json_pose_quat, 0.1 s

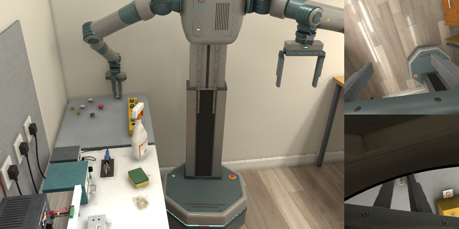R -267 -575 23, 0 0 -100, 24 97 0, 27. L 501 304 443, 0 0 -100, 0 -100 0, 128. Base. Camera 1694 -130 948, -88 -4 -48, -4 100 -1
{"right": {"position": [-0.267, -0.575, 0.023], "rotation": [0.000, -0.121, -0.993, 0.001], "gripper": 0.027}, "left": {"position": [0.501, 0.304, 0.443], "rotation": [0.000, 1.000, 0.000, -0.001], "gripper": 0.128}, "base": [0.000, 0.000, 0.000]}

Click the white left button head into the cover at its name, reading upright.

{"right": {"position": [-0.267, -0.574, 0.031], "gripper": 0.001}}
